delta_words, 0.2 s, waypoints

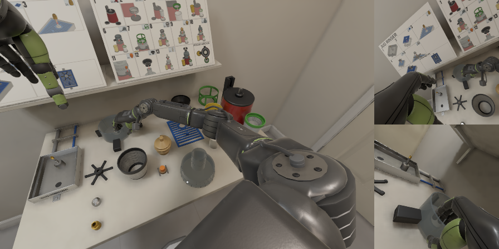R -310 558 494, -27 96 3, -95 -28 13, 32, tips 15 23 124, 21 71 126, 4 71 125, -13 71 122, -28 73 109. L -241 151 242, 0 100 0, 64 0 -77, 96, tips 15 12 123, 21 -106 124, 4 -106 125, -13 -107 122, -28 -104 102. Base. Head -40 46. Camera 606, 0 72 70, 100 0 0

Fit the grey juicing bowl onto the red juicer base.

R left 1 down 15 tipright 1 close 1i500500499m500500500r500500500l500501500 L right 0 tipaway 0 B500500500
